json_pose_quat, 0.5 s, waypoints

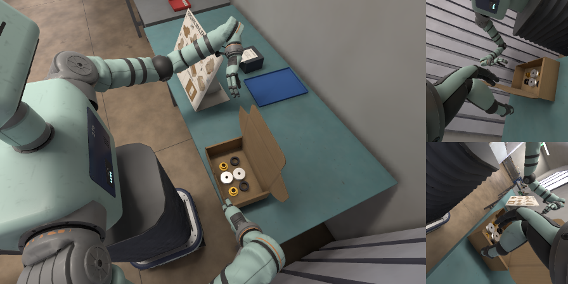R 356 -201 931, 12 15 -98, -17 98 13, 60, tips 13 3 105, 18 75 106, 4 76 106. L 522 187 1038, 17 -49 -85, 54 77 -34, 60, tips 13 -3 104, 18 -76 105, 4 -76 105. Base. Camera 277 -294 1589, 14 48 -87, 94 -33 -3
{"right": {"position": [0.356, -0.201, 0.931], "rotation": [0.069, -0.082, 0.992, 0.072], "gripper": 0.060, "thumb": [0.013, 0.003, 0.105], "index": [0.018, 0.075, 0.106], "middle": [0.004, 0.076, 0.106]}, "left": {"position": [0.522, 0.187, 1.038], "rotation": [0.153, 0.254, 0.928, -0.224], "gripper": 0.060, "thumb": [0.013, -0.003, 0.104], "index": [0.018, -0.076, 0.105], "middle": [0.004, -0.076, 0.105]}, "base": [0.000, 0.000, 0.000]}

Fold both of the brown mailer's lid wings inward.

{"right": {"position": [0.515, -0.208, 1.059], "rotation": [0.149, -0.249, 0.931, 0.222], "index": [0.018, 0.076, 0.106]}, "left": {"position": [0.522, 0.186, 1.036], "rotation": [0.150, 0.256, 0.928, -0.224], "index": [0.018, -0.075, 0.105]}}
